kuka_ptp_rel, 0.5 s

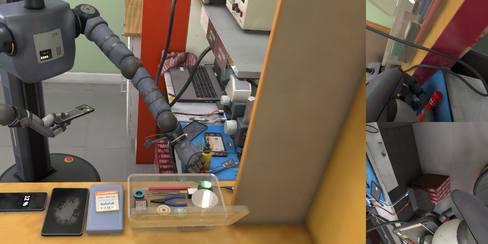R joints 40 83 -64 131 -57 28 -82, 385 -136 916, 7 99 11, 29 8 -95, 1, tips 15 37 124, 23 53 125, 4 53 126, -12 51 119, -26 49 109. L joints 71 -2 -74 22 35 -32 6, 815 87 772, 35 34 -87, -85 51 -14, 0, tips 18 -34 106, 19 -56 108, 6 -44 70, -10 -40 62, -21 -39 56. Torso joints 612. Camera 1371 -853 1711, -47 69 -55, 78 61 10

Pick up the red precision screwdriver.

R: GRIP(0.0)
R: SET_thumb({thumb_x 1.2, thumb_y 0.0, thumb_z 0.7})
R: SET_index({index_x 0.0, index_y -1.7, index_z -0.1})
L: PTP_REL {A1 0.02, A2 0.43, A3 -0.08, A4 1.14, A5 -0.41, A6 -0.64, A7 0.64}
L: GRIP(0.0)
L: SET_index({index_x -0.2, index_y 0.9, index_z 0.3})
L: SET_middle({middle_x 0.1, middle_y -0.1, middle_z -4.3})
L: SET_ring({ring_x 0.2, ring_y -0.9, ring_z -3.8})
L: SET_little({little_x -0.7, little_y -0.5, little_z -3.0})
